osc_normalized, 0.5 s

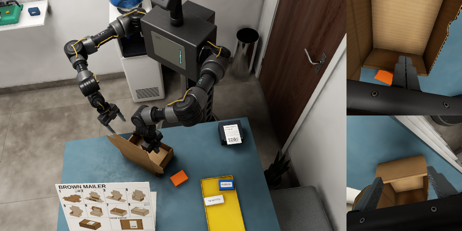R 543 -56 136, -4 42 -91, -100 -9 0, 80. L 528 200 113, -1 15 -99, -100 -3 1, 0. Base. Camera 938 750 1489, -39 -37 -84, -61 79 -7

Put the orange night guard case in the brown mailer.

[0.000, 0.000, 0.000, 0.000, 0.000, 0.000, -0.45, -0.045, 0.616, 0.011, -0.370, 0.044, -0.229, -0.52, 0.000, 0.000, 0.000]
